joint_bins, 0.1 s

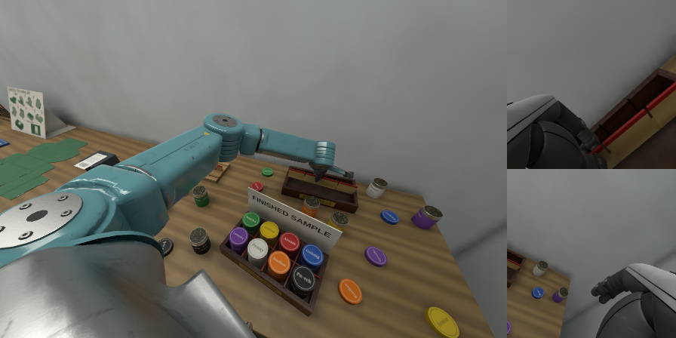R joints 120 31 -60 102 82 -114 66, 452 -138 455, 0 0 -100, 100 0 0, 96, tips 15 -12 123, 21 106 124, 4 106 125. L joints 91 28 -101 74 45 -63 85, 667 208 70, 9 0 -100, -92 -37 -8, 0, tips 14 -42 124, 20 -55 125, 4 -55 125. Torso joints 306. Base. Head 43 40. Camera 131 58 531, 56 52 -64, 68 -73 0

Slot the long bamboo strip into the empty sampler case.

128 128 128 128 128 128 128 255 128 128 128 128 128 128 128 128 128 128 128 128 128 128 128 128 0 128 128 128 128 128 128 128 128 128 128 128 128 128 128 128
